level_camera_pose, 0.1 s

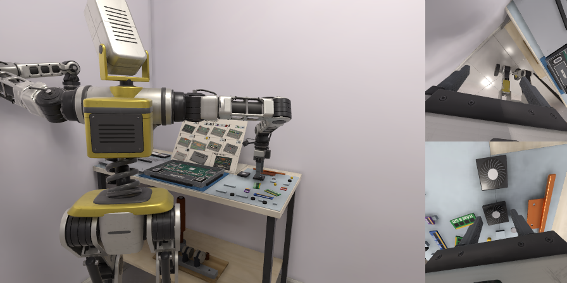R 238 388 1154, 0 100 0, 37 0 93, 62. L -614 133 1109, 0 100 0, 99 0 15, 110. Base. Camera 427, 1 20 98, 100 -3 0
R560597538500600500537500593062 L346533527500600500599500515110 B500500500

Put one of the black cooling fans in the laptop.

R560600538500600501538500593062
